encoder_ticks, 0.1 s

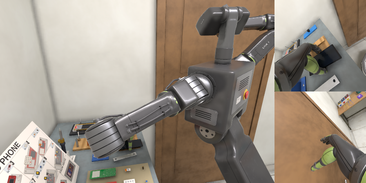R joints 34 144 30 141 -81 115 15, 215 -383 586, 82 -55 -14, -57 -80 -20, 96, tips 15 -12 123, 21 106 124, 4 106 125, -13 107 122, -28 104 102. L joints 44 75 -79 126 37 -37 37, 366 235 20, 2 -1 -100, -84 55 -2, 71, tips 15 -6 125, 23 -92 126, 6 -93 126, -10 -40 65, -22 -39 58. Torso joints 433. Base. Camera -229 715 578, 69 -65 -32, -69 -73 -2
2434,3688,2392,3650,1126,3355,2219,96,15,-12,123,21,106,124,4,106,125,-13,107,122,-28,104,102,2552,2899,1144,3480,2465,1631,2465,71,15,-6,125,23,-92,126,6,-93,126,-10,-40,65,-22,-39,58,433,0,0,2048

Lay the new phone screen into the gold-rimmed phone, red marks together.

2434,3688,2392,3650,1126,3355,2220,96,15,-12,123,21,106,124,4,106,125,-13,107,122,-28,104,102,2552,2899,1145,3480,2465,1631,2465,69,15,-5,125,23,-92,126,6,-93,126,-10,-40,65,-21,-39,58,433,0,0,2048
